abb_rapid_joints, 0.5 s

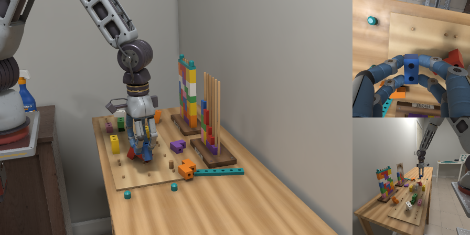R joints 31 27 121 0 32 -131, 660 -238 941, 0 0 -100, -17 98 0, 18, tips 18 -16 146, 18 18 146, -18 17 147, -18 -17 146. Torso joints 453. Camera 498 -1220 1386, 24 91 -35, 96 -27 -4
MoveAbsJ [30.9,27.4,120.7,0.2,31.8,-131.1], vmax, fine, tool0;
g_MoveTo 17.8;
Set_thumb [18.4,-16.3,146.3];
Set_index [18.4,17.5,146.0];
Set_middle [-18.4,16.6,146.6];
Set_ring [-18.4,-17.2,146.2];
Set_torso [452.8];

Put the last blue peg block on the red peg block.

MoveAbsJ [24.6,24.4,106.7,0.8,49.1,-93.7], vmax, fine, tool0;
g_MoveTo 3.0;
Set_thumb [18.4,-5.3,141.9];
Set_index [18.4,1.4,139.7];
Set_middle [-18.4,-0.4,140.0];
Set_ring [-18.4,-1.0,139.8];
